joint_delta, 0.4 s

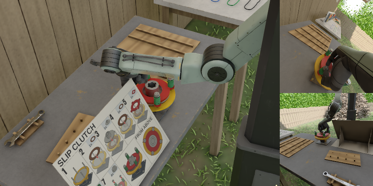R joints -99 30 62 -35 -105 107, 117 565 140, 0 0 -100, 97 -23 0, 9, tips 21 36 129, 24 73 131, 8 54 76, -13 52 67. Torso joints 833. Base. Camera -866 82 1149, 66 31 -69, 37 -93 -6

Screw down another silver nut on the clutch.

R500500506499496497504t501499500i499505500m500499507r500497509 B500500500
